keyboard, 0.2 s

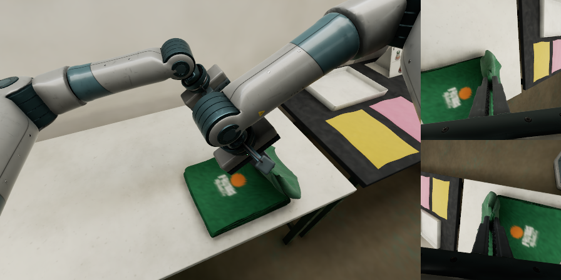R 145 444 308, 51 83 23, -76 56 -33, 8. L 57 443 509, 51 83 23, 76 -56 33, 8. Base. Head 0 48. Camera 739, 0 75 67, 100 0 0

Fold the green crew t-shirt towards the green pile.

R> a13 f12 s5 x1 L> a13 f11 s6 x1
